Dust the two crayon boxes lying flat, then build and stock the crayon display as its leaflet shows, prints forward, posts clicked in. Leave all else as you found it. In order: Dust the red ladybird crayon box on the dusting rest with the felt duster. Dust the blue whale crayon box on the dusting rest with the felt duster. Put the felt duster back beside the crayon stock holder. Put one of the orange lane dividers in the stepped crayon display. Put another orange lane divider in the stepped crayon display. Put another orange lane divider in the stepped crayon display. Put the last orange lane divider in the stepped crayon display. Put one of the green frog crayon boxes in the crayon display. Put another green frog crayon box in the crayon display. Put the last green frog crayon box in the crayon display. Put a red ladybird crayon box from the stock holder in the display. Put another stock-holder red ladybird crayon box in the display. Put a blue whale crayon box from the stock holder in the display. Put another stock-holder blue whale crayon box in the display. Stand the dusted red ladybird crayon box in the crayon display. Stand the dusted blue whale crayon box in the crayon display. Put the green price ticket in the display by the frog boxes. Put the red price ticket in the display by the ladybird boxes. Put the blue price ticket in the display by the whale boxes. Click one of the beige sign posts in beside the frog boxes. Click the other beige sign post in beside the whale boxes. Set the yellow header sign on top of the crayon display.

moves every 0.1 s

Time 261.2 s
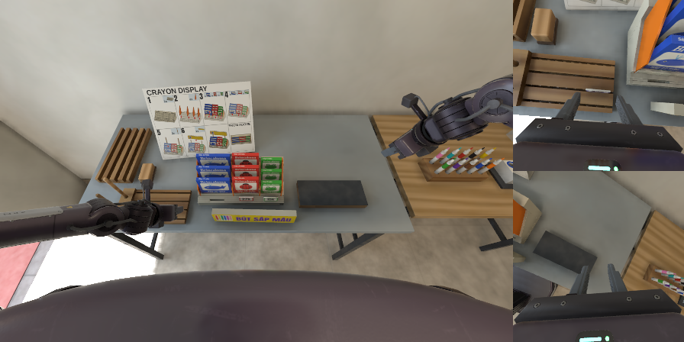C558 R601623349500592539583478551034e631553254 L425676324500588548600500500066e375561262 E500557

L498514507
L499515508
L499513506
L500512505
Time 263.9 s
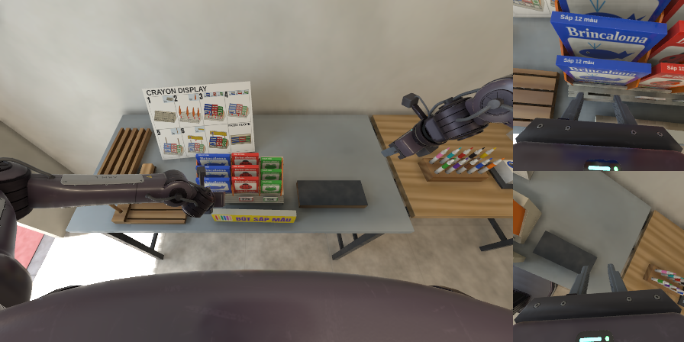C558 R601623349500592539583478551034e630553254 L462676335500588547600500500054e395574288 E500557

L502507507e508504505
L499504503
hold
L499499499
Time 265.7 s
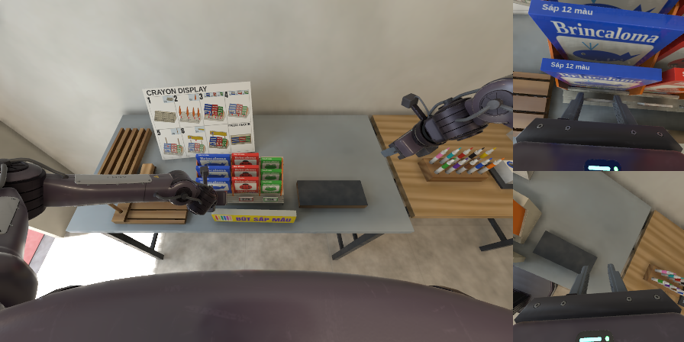C558 R601623349500592539583479551034e630553254 L463681338500588547600500501054e398577290 E500557

L499505500
L499505500
L499505500
L499504500
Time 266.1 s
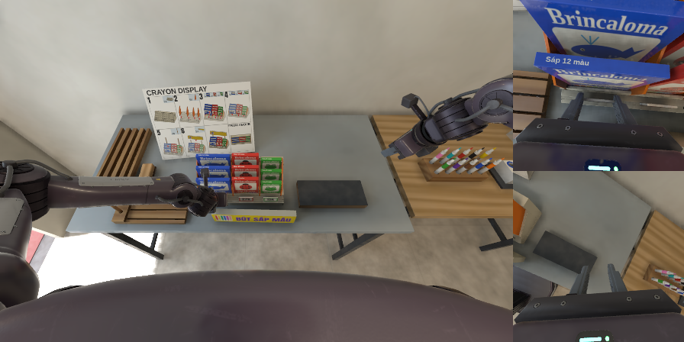C558 R601623349500592539583479551034e630553254 L463684338500588547600500501054e399578290 E500557

hold
hold
L499500500500500500512
hold
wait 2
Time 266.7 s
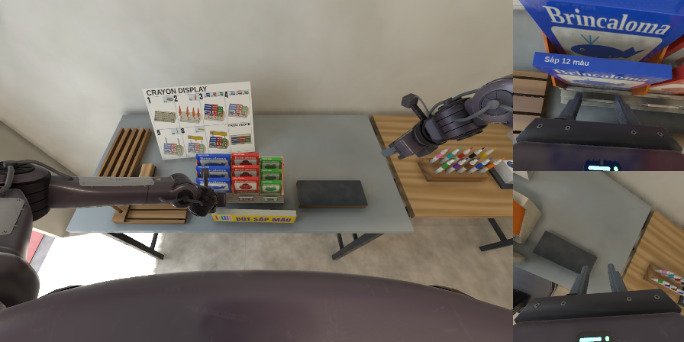C558 R601623349500592539583479551034e630553254 L463684338500588547600500501061e399578290 E500557

hold
hold
hold
hold
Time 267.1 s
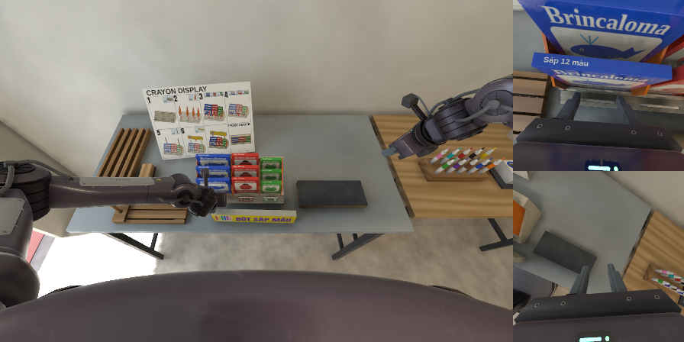C558 R601623348500592539583479551034e630553254 L463684338500588547600500501066e399578289 E500557

L498487493
L494475487500502500466e486487494
L479471488500509500500e473474486
L461472491499516500500e461466471
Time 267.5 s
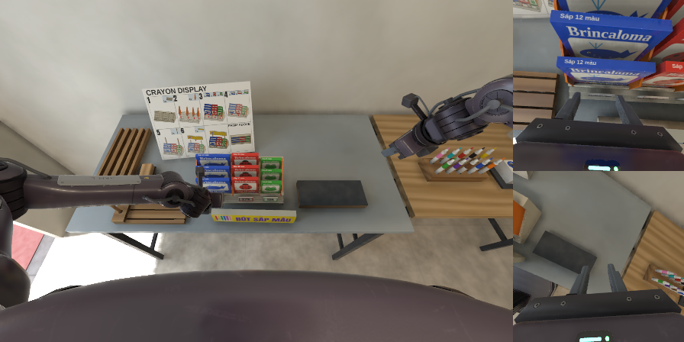C558 R601623348500592538583479551034e630553254 L459675334502588547600500495066e391571286 E500557

L449470493499520500500e458463457
L445469493499522500500
L445469493499523500500
L445469493499523501500
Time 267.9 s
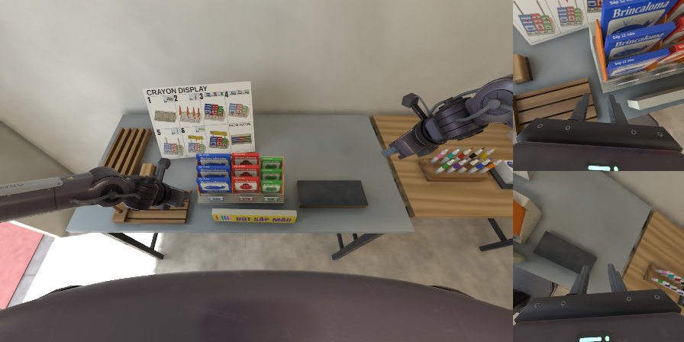C558 R601623349500592539583478551034e631553254 L436662332517589543593500463032e375557263 E500557

L445469493498523501500
L445469493498523501500
L444470493499524501500
L442473492499524501500
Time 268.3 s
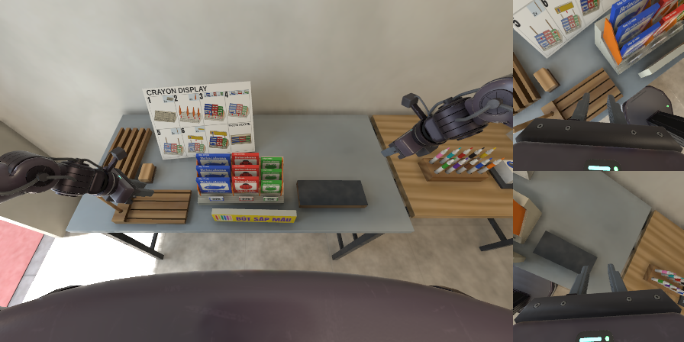C558 R601623349500592539583478551034e631553254 L415649330528590534577501436032e370551242 E500557

L439482492498524501500
L437492492498525501500
L440503493499524501500
L446512493499521502500
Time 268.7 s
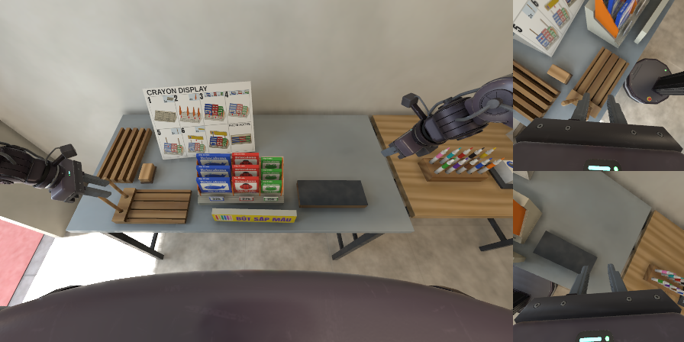C558 R601623349500592539583478551034e631553255 L385644326538590519544500410032e370551244 E500557

L459514494499516502500
L472511496499511501500e505500528
L486506497499506501500
L495500499
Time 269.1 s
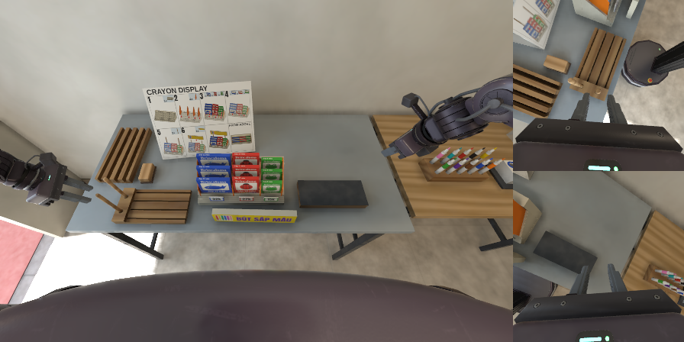C558 R601623349500592538583478551034e631553254 L371648324540591511527500404032e372551254 E500557

hold
hold
hold
hold
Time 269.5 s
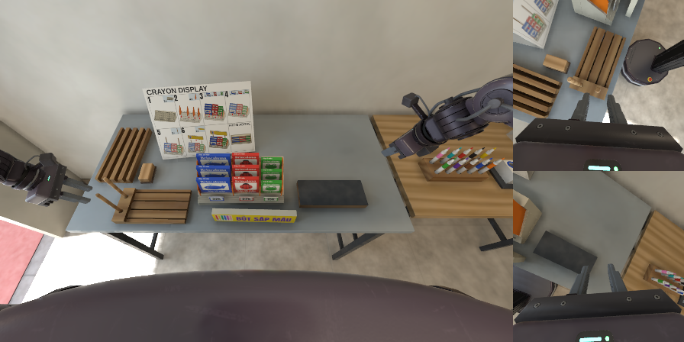C558 R601623349500592539583478551034e631553254 L371648324540591511527500404032e372551254 E500557

hold
hold
L502499499
L503499499
